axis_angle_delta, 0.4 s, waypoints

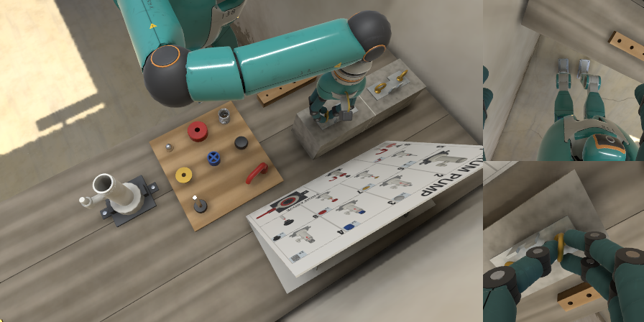R 543 -184 975, 0 1 -100, -78 -63 0, 0, tips 0 -10 148, 12 8 147, -12 4 144. L 423 117 1176, 0 0 -100, 0 -100 0, 126, tips 0 75 145, 12 -74 147, -12 -74 147. Camera 601 -567 1568, -23 28 -93, 80 60 -1

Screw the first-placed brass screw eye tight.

right position: 0.2 0.1 0.0; rotation: -0.01 0.01 -1.00 17.1; thumb: 0.0 0.3 -0.1; index: 0.0 -0.2 -0.1; middle: 0.0 0.1 0.0
left position: 0.0 0.0 0.0
